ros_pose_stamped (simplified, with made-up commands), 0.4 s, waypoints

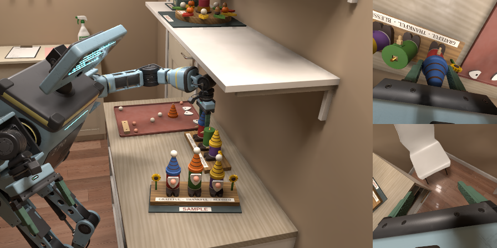R 367 -471 267, 55 -14 -82, -25 -97 0, 110. L 585 439 115, 0 0 -100, -57 82 0, 57. Base. Camera 840 -1062 920, -20 86 -48, 97 25 5
right_pose: {position: {x: 0.3674, y: -0.4711, z: 0.2673}, orientation: {x: 0.947, y: -0.120, z: 0.297, w: 0.039}}
right_gripper: {position: 0.1100}
left_pose: {position: {x: 0.5849, y: 0.4393, z: 0.1151}, orientation: {x: -0.299, y: 0.954, z: -0.001, w: 0.001}}
left_gripper: {position: 0.0574}
base: {forward: 0.0000, left: 0.0000, turn_left: 0.000}

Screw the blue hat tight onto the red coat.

right_pose: {position: {x: 0.3673, y: -0.4713, z: 0.2670}, orientation: {x: 0.947, y: -0.120, z: 0.297, w: 0.038}}
left_pose: {position: {x: 0.5840, y: 0.4384, z: 0.1151}, orientation: {x: 0.043, y: 0.999, z: -0.001, w: 0.003}}
left_gripper: {position: 0.0525}
base: {forward: -0.0001, left: 0.0001, turn_left: 0.000}
